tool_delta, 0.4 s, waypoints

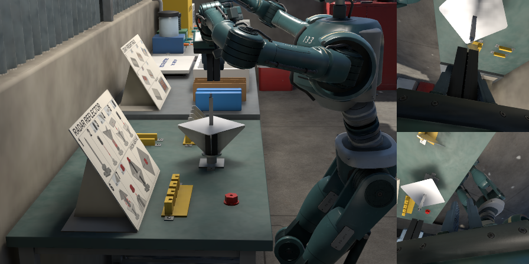R 110 310 2048, 22 94 -26, 76 1 65, 17. L 40 342 1826, 4 81 58, -100 0 7, 39. Base. Camera 664, -1 29 96, 100 2 0

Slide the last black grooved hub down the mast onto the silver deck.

R500500500 L514510528500501500490 B500500500
